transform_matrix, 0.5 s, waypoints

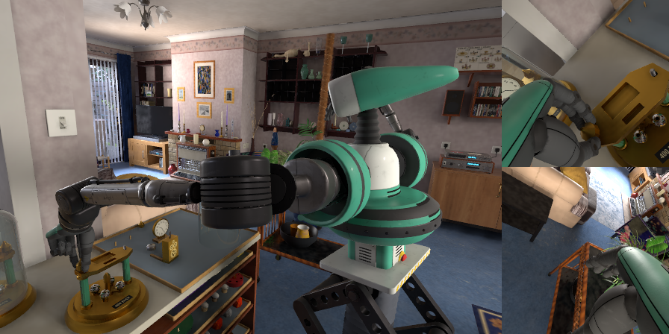R 379 -427 1282, -1 -1 -100, 100 -1 -1, 96, tips 15 -12 123, 21 106 124, 4 106 125, -13 107 122, -28 104 102. L 395 621 959, -1 0 -100, -100 -8 1, 15, tips 17 -31 124, 23 -61 124, 6 -61 125, -10 -40 60, -21 -39 54. Base. Camera -278 738 1332, 71 -67 -22, -68 -73 4
right matrix: 0.014 1.000 -0.005 0.379 1.000 -0.014 -0.011 -0.427 -0.011 -0.005 -1.000 1.282; gripper: 0.096; thumb: 0.015 -0.012 0.123; index: 0.021 0.106 0.124; middle: 0.004 0.106 0.125; ring: -0.013 0.107 0.122; little: -0.028 0.104 0.102
left matrix: 0.076 -0.997 -0.010 0.395 -0.997 -0.076 0.004 0.621 -0.005 0.010 -1.000 0.959; gripper: 0.015; thumb: 0.017 -0.031 0.124; index: 0.023 -0.061 0.124; middle: 0.006 -0.061 0.125; ring: -0.010 -0.040 0.060; little: -0.021 -0.039 0.054
base: 0.000 0.000 0.000

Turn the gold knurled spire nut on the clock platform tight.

right matrix: 0.013 1.000 -0.005 0.380 1.000 -0.013 -0.011 -0.426 -0.012 -0.005 -1.000 1.282
left matrix: -0.573 -0.820 0.003 0.396 -0.820 0.573 -0.005 0.619 0.002 -0.006 -1.000 0.959; gripper: 0.019; thumb: 0.017 -0.029 0.124; index: 0.023 -0.064 0.125; middle: 0.006 -0.064 0.125; ring: -0.010 -0.040 0.061; little: -0.021 -0.040 0.055
